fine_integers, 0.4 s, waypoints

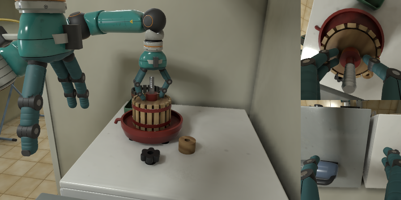R 435 -62 251, 0 0 -100, 0 100 0, 126, tips 0 -75 146, 12 74 147, -12 74 147. L 534 371 145, -2 1 -100, 95 32 -2, 48, tips 0 33 145, 12 -33 147, -12 -32 147. Base. Camera 605 -362 394, -10 93 -34, 99 10 0
43497,-6199,25090,-39,-31411,-21,12610,0,-7490,14558,1151,7364,14674,-1152,7364,14674,53367,37064,14534,-18148,-25300,32,4836,0,3315,14507,1151,-3263,14710,-1152,-3200,14657,0,0,0

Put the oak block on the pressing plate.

43493,-6203,25106,-39,-31424,-1,12610,0,-7487,14559,1151,7362,14675,-1152,7362,14675,53459,37065,15045,-18233,-25407,41,6716,0,4380,14501,1152,-4346,14603,-1152,-4299,14651,-27,32,3
